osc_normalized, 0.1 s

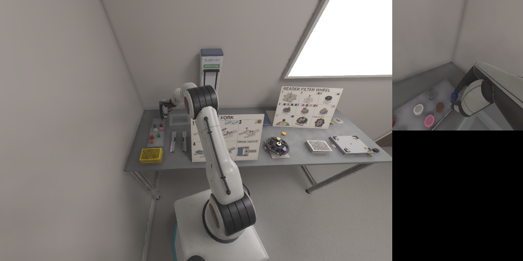R 815 149 54, -7 33 -94, 97 23 1, 8, tips 22 45 176, 22 85 179, 10 63 91, -14 59 80, -31 59 73. Base. Camera 17 133 767, 62 -20 -76, -31 -95 0

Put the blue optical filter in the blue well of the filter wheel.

[-0.030, -0.076, 0.079, -0.012, -0.004, 0.023, 1.00, 0.000, 0.000, 0.000, 0.000, 0.000, 0.000, 0.000, 0.000, 0.000, 0.000, 0.000, 0.000, 0.000, 0.000, 0.000, 0.000, 0.000, 0.000]
